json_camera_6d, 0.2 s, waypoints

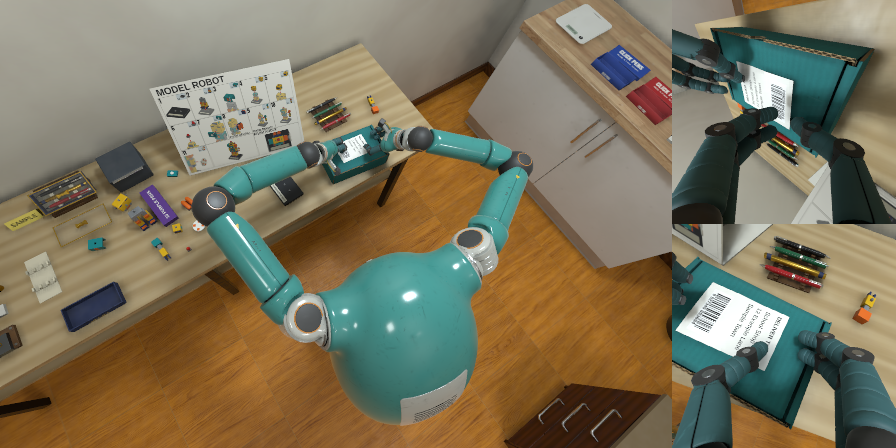R 124 -292 1198, -52 -19 83, 58 -79 18, 33, tips 0 -27 146, 12 24 147, -12 23 147. L 0 -246 1157, 34 -24 91, -75 52 42, 14, tips 0 16 146, 12 -15 147, -12 -15 146. Base. Camera 1877, 7 -34 -94
{"right": {"position": [0.124, -0.292, 1.198], "rotation": [-0.628, -0.580, -0.520, 0.580, -0.793, 0.185], "gripper": 0.033, "thumb": [0.000, -0.027, 0.146], "index": [0.012, 0.024, 0.147], "middle": [-0.012, 0.023, 0.147]}, "left": {"position": [0.000, -0.246, 1.157], "rotation": [0.569, 0.823, 0.002, -0.748, 0.516, 0.418], "gripper": 0.014, "thumb": [0.000, 0.016, 0.146], "index": [0.012, -0.015, 0.147], "middle": [-0.012, -0.015, 0.146]}, "base": [0.000, 0.000, 0.000]}

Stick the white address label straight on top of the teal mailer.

{"right": {"position": [0.126, -0.291, 1.206], "rotation": [-0.636, -0.582, -0.507, 0.581, -0.794, 0.183], "gripper": 0.036, "thumb": [0.000, -0.027, 0.147], "index": [0.012, 0.023, 0.146], "middle": [-0.012, 0.027, 0.148]}, "left": {"position": [-0.001, -0.245, 1.157], "rotation": [0.569, 0.822, 0.000, -0.748, 0.517, 0.417], "gripper": 0.014, "thumb": [0.000, 0.017, 0.146], "index": [0.012, -0.015, 0.147], "middle": [-0.012, -0.015, 0.146]}, "base": [0.000, 0.000, 0.000]}
